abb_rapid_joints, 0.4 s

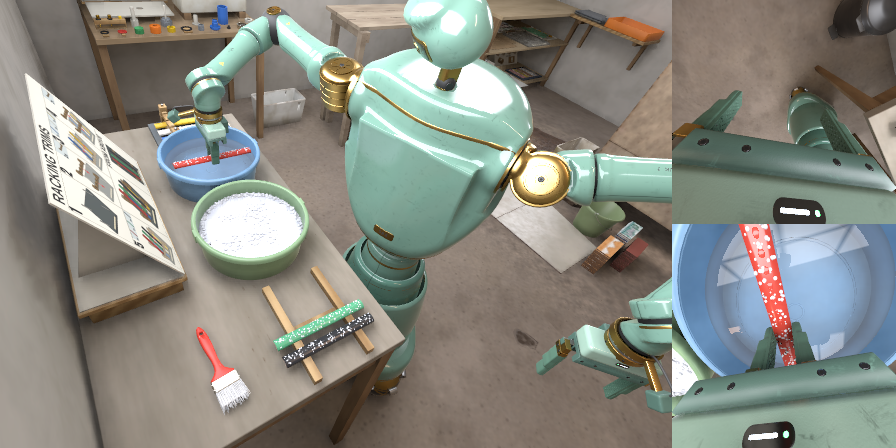R joints 86 113 -92 124 -119 87 7, 274 -512 866, 0 1 -100, -35 -94 0, 23. L joints 41 120 -47 130 124 -76 59, 300 470 936, 1 0 -100, 34 -94 0, 110. Torso joints 256. Base. Camera 818 209 1520, -63 -33 -70, -59 79 15
T_ROB_R: MoveAbsJ [85.7,113.0,-91.6,124.2,-119.2,87.3,6.6], vmax, fine, tool0;
T_ROB_R: g_MoveTo 22.9;
T_ROB_L: MoveAbsJ [41.4,119.8,-46.8,129.6,124.0,-75.5,58.6], vmax, fine, tool0;
T_ROB_L: g_MoveTo 110.0;
Set_torso [255.9];
Set_base [0.0,0.0,0.0];

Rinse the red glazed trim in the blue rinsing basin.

T_ROB_R: MoveAbsJ [85.5,112.6,-99.8,118.1,-117.9,77.2,5.1], vmax, fine, tool0;
T_ROB_R: g_MoveTo 0.0;
T_ROB_L: MoveAbsJ [41.7,120.2,-46.7,129.6,124.4,-75.6,58.4], vmax, fine, tool0;
Set_torso [253.8];
Set_base [0.1,0.1,0.0];
